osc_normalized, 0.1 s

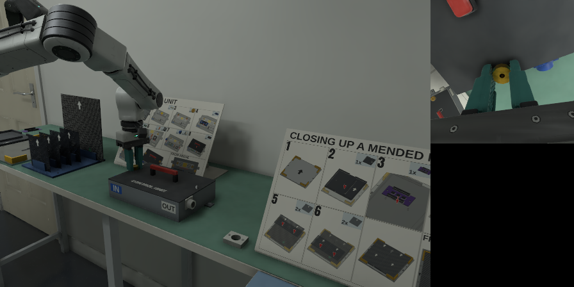R 734 -50 76, 0 0 -100, -95 -30 0, 22. Base. Camera 523 -1056 452, 43 86 -29, 89 -45 1

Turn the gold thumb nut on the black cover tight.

[0.000, 0.000, 0.000, -0.001, 0.001, -0.039, 1.00, 0.000, 0.000, 0.000]
